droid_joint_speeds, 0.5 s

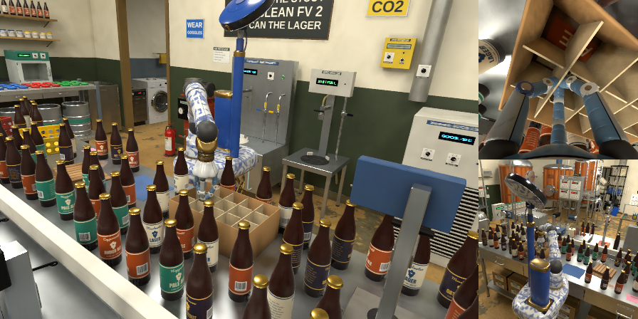R joints -36 45 17 69 -15 68 -37, 458 405 113, 1 -3 -100, -2 100 -3, 0, tips 0 -9 146, 6 4 146, -5 4 146. Torso joints 585. Base. Camera 1202 1081 632, -77 -54 -34, -59 80 5

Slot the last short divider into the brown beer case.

[0.00, 0.01, 0.00, 0.00, 0.00, 0.00, 0.00, 1.00, -0.002, -0.040, 0.026, 0.038, 0.028, 0.032, -0.042, 0.030, 0.040, 0.000, 0.000, 0.000, 0.000]
